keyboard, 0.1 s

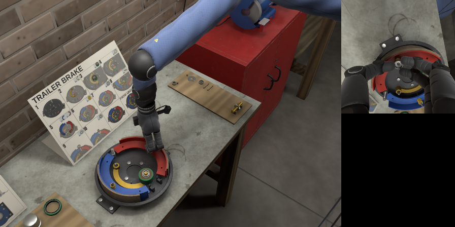R -85 1048 790, 2 100 -7, 37 -7 -92, 9, tips 0 -18 159, 15 14 160, -15 13 161. Base. Camera 1140, -1 74 67, 100 1 0

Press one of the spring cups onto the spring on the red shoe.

> s1 x9
